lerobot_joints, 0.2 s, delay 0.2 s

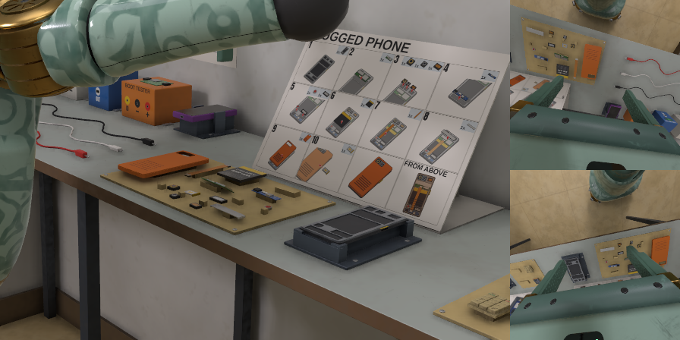R joints 125 62 -68 133 -110 144 -157, 328 -249 278, 0 0 -100, 0 100 0, 110. L joints 138 18 -97 86 163 -119 108, 486 59 307, 0 0 -100, 0 100 0, 110. Torso joints 222. Camera -375 -1072 429, 68 68 -29, 71 -70 4
{"right_j1.pos": 124.6, "right_j2.pos": 61.6, "right_j3.pos": -68.1, "right_j4.pos": 132.5, "right_j5.pos": -110.1, "right_j6.pos": 144.1, "right_j7.pos": -157.0, "right_grip.pos": 100, "left_j1.pos": 138.4, "left_j2.pos": 18.4, "left_j3.pos": -97.0, "left_j4.pos": 86.4, "left_j5.pos": 163.1, "left_j6.pos": -119.0, "left_j7.pos": 108.2, "left_grip.pos": 100, "t1.pos": 222.0}

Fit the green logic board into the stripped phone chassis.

{"right_j1.pos": 124.9, "right_j2.pos": 59.4, "right_j3.pos": -70.1, "right_j4.pos": 130.7, "right_j5.pos": -110.5, "right_j6.pos": 143.3, "right_j7.pos": -151.0, "right_grip.pos": 56, "left_j1.pos": 138.6, "left_j2.pos": 20.1, "left_j3.pos": -97.6, "left_j4.pos": 87.6, "left_j5.pos": 163.1, "left_j6.pos": -118.8, "left_j7.pos": 108.9, "left_grip.pos": 100, "t1.pos": 222.7}
